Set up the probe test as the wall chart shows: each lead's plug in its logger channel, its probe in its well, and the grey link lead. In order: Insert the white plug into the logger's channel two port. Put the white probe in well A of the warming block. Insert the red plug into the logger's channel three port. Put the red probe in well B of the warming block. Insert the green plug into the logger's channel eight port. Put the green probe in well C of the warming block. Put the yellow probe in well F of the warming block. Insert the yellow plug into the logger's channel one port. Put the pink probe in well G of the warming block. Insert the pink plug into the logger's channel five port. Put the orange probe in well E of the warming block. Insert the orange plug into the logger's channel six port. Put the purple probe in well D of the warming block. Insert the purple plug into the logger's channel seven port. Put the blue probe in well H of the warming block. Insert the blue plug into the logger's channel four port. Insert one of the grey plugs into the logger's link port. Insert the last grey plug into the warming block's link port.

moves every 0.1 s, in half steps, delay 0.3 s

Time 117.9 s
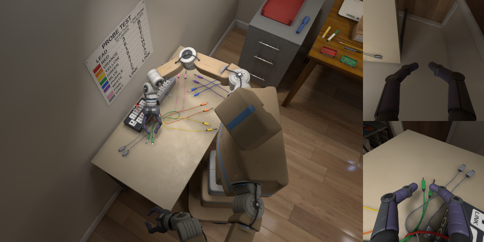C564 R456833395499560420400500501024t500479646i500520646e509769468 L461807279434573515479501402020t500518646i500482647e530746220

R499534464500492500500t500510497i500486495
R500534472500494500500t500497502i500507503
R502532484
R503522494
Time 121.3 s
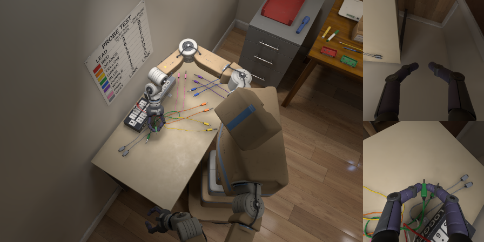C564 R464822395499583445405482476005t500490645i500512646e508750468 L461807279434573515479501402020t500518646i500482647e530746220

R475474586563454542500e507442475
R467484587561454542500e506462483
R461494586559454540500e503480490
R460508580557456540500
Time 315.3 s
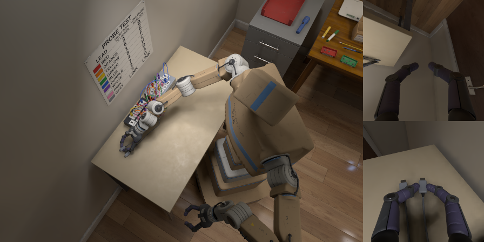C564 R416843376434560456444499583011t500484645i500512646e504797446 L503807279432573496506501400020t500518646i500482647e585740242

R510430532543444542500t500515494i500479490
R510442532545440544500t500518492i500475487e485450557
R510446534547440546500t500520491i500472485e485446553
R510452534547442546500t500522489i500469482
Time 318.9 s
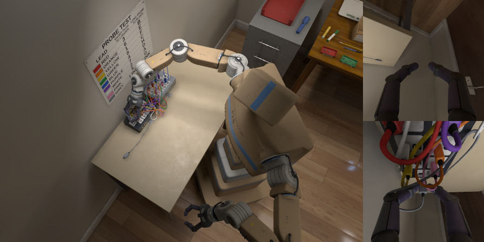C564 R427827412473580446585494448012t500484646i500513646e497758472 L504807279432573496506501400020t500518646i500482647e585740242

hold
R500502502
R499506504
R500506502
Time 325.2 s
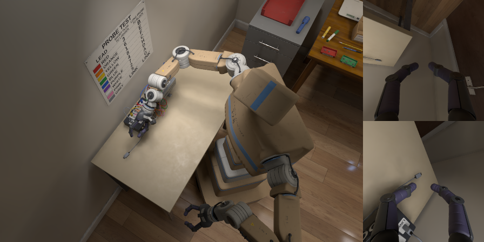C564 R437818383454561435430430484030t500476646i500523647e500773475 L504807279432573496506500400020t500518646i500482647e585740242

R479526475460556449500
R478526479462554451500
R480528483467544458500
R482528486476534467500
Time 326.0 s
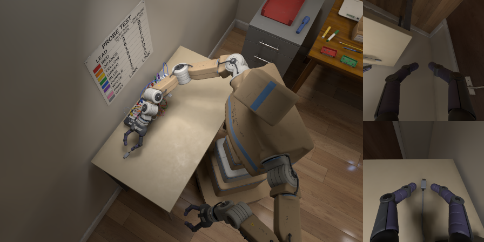C564 R427831372450561438422499562030t500476646i500523647e499787458 L504807279432573496506501400020t500518646i500482647e585740242

hold
hold
R497508496
R489520489500502500500
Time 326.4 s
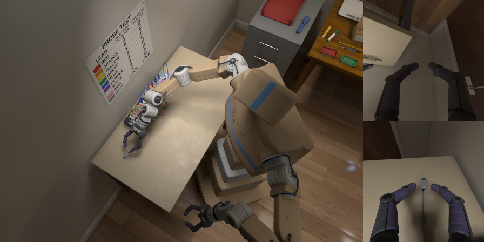C564 R426833372449560438423500563030t500476646i500523647e500788456 L504807279432573496506501400020t500518646i500482647e585740242

R484530480
R480536479
R486534486
R495530493
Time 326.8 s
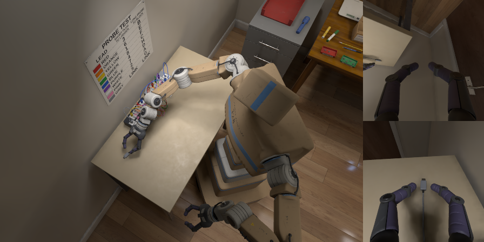C564 R424836370449560439423500564030t500476646i500523647e500789454 L504807279432573496506501400020t500518646i500482647e585740242

R502522500
R502512502
R504504502
hold
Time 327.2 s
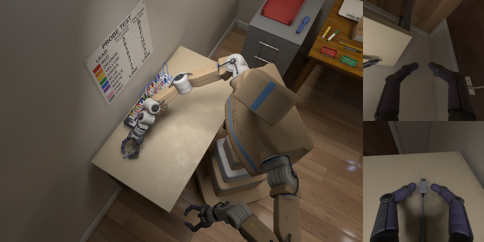C564 R422844367449560439423500564030t500476646i500523647e500790445 L504807279432573496506501400020t500518646i500482647e585740242

hold
Rt500505500i500495500
hold
Rt500505500i500495500
Rt500505500i500495500
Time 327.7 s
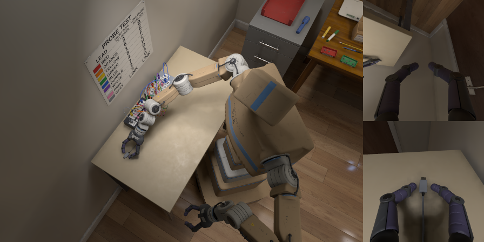C564 R422845367449560439423500564030t500477646i500523647e500791445 L504807279432573496506501400020t500518646i500482647e585740242

Rt500505500i500495500
Rt500506500i500495500
Rt500506500i500497500
Rt500510496i500486494
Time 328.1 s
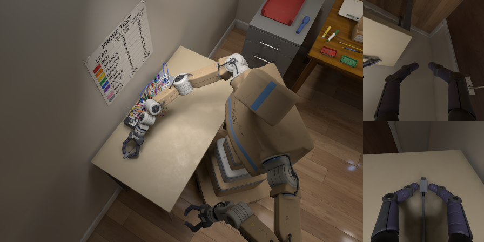C564 R422845367449560439423500564020t500482646i500518647e500791445 L504807279432573496506501400020t500518646i500482647e585740242

Rt500518491i500472486
Rt500525485i500463477
Rt500524486i500464478
Rt500524487i500463478
hold
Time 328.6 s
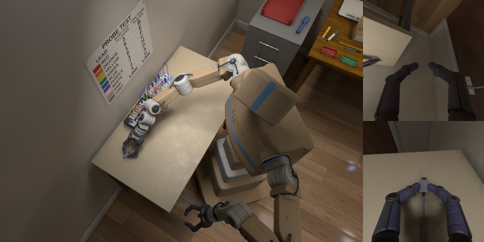C564 R422845367449560439423500564012t500486646i500515647e500791445 L504807279432573496506501400020t500518646i500482647e585740242

Ri500464479
hold
R502496502
R504480502
R505456505502498502500
R517426512505492509500t500518491i500470484e488476543
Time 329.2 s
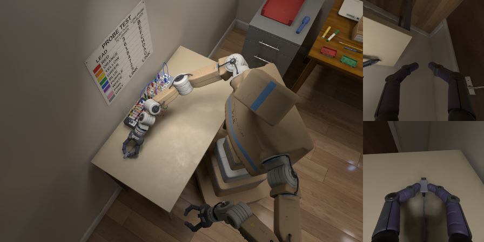C564 R422845367449560439423500564011t500487645i500515646e500791445 L504807279432573496506501400020t500518646i500482647e585740242

R529408522510484515500t500512495i500478490e486466561
R538402533520468531500i500479491e489460571
R542404538530454546500t500515494i500476489e493452574
R543412542538446553500t500518492i500473486
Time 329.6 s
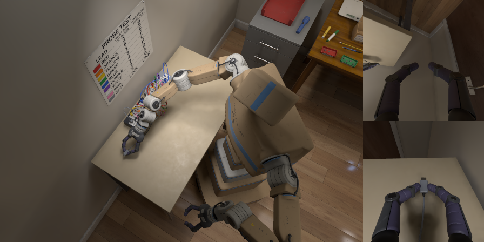C564 R424835368448560439421495561011t500486645i500515646e499788450 L503807279432573496506501400020t500518646i500482647e585740242

R543418544540446553500t500520490i500470484
R541422545542444552500t500523489i500466481
R539428545542444552500t500525487i500464478
R536432549542444552500
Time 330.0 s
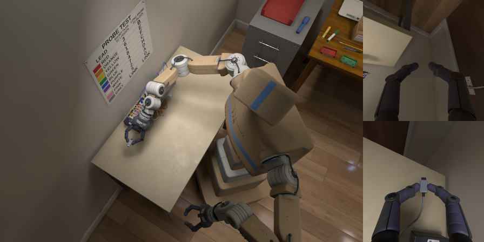C564 R432816376449557436415456528012t500486646i500514646e498779466 L504807279432573496506501400020t500518646i500482647e585740242

R536438553542442550500
R531446554542442550500
R529450558544442550500
R527460560544442548500
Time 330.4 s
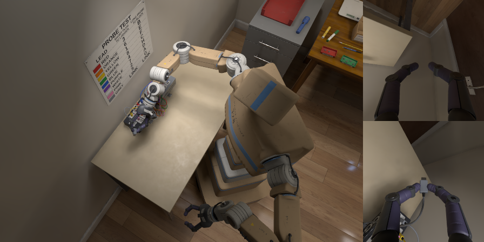C564 R440802385453559435436426480011t500486646i500514646e500768478 L504807279432573496506501400020t500518646i500482647e585740242

R522466561545440546500
R516476561541440543500
R513484560537444539500
R509492554532452532500e514476518
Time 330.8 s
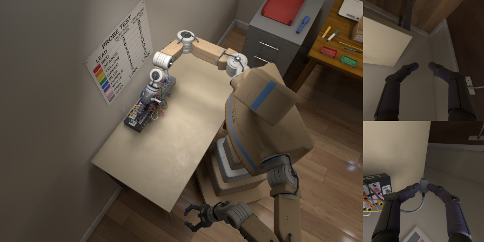C564 R446792399459565436488426433011t500486646i500514646e505756489 L504807279432573496506501400020t500518646i500482647e585740242

R507496543523462523500e511480511
R504498531516474516500
R502498518511484509500t500522489i500467481
Rt500516493i500475488
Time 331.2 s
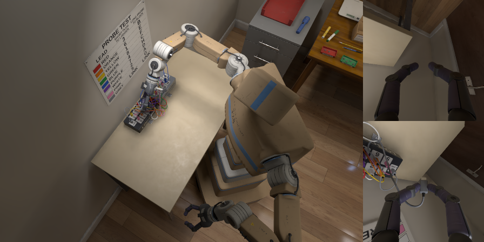C564 R448791409464570438527444422011t500486646i500514646e508753492 L504807279432573496506500400020t500518646i500482647e585740242

Rt500511496i500482493
R504498501500500500500
hold
Rt500512495
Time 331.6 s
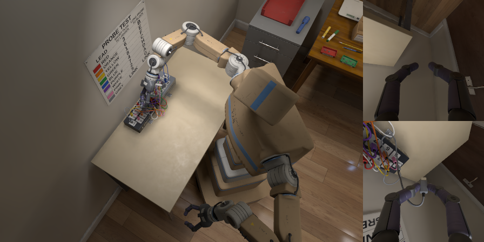C564 R448791412467572439538451422012t500486646i500514646e509751494 L503807279432573496506500400020t500518646i500482647e585740242

B497496490
B492490473
B488484455
B485480443
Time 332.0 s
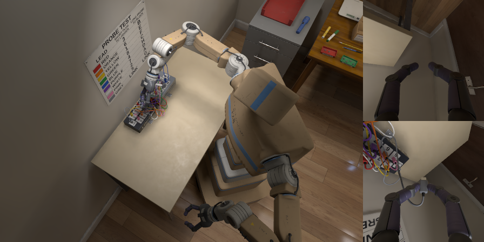C564 R449791414466572439537451421012t500485646i500514647e510751495 L503807280432573497505501400020t500518646i500482647e584740242

B483479440
B484480444
B487483454
B492489471
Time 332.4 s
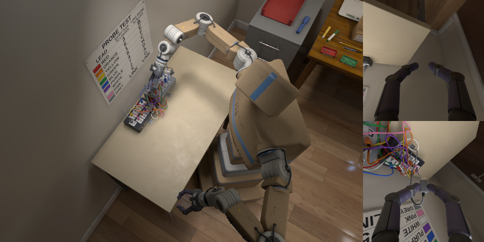C564 R458791440458572444527451417012t500485646i500514647e526751510 L494807300432573506492500400020t500518646i500482647e572740250

hold
hold
hold
hold
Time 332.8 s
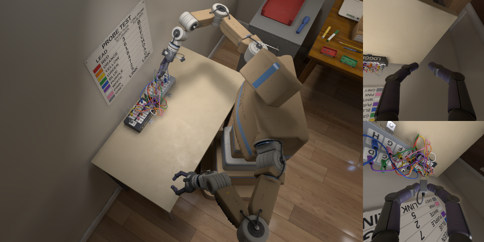C564 R469791461452571449517451415012t500485646i500514647e547751524 L489807318433573513481500402020t500518646i500482647e559740261

hold
hold
hold
hold
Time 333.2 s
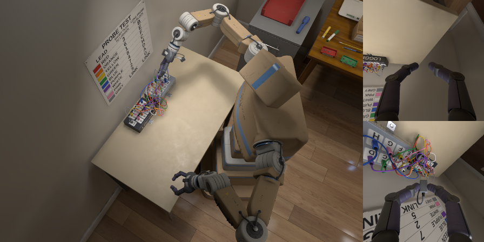C564 R469791461452572449517451415012t500485646i500514647e548751525 L489807318433573513481501402020t500518646i500482647e558740261

hold
hold
hold
R505500509506492503500
R508502519511484507500
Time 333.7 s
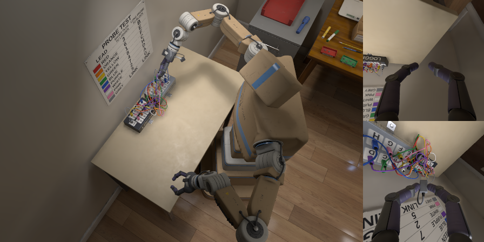C564 R469791461452572449517451415012t500485646i500514647e547751524 L489807318433573513481500402020t500518646i500482647e558740261

R510506535517472512500 L502498500
R512510546522464517500
R512516552526458517500t500513494i500480491
R510522552526458517500t500516493i500476489
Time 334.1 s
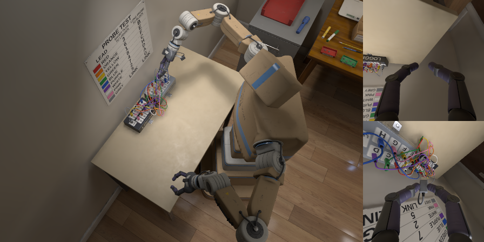C564 R469792463454573449525456414012t500485646i500514647e548751525 L489807318433573513481500402020t500518646i500482647e558740261

R508524549522458515500t500518491i500473486
R508528547518460514500t500520490i500469483
R506532547518460514500t500523489i500466481
R506536547516460514500t500525487i500463478
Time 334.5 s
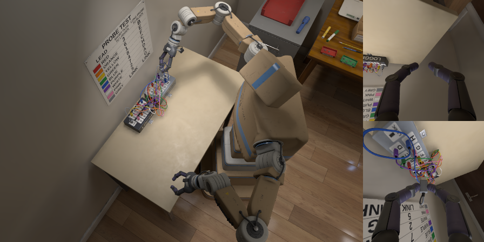C564 R472797475461577449558478422012t500486646i500514646e551750527 L489807318433573513481500402020t500518646i500482647e558740261

R505542543514462514500
R505550539512464514500
R505558527509476509500
R504562515503492504500
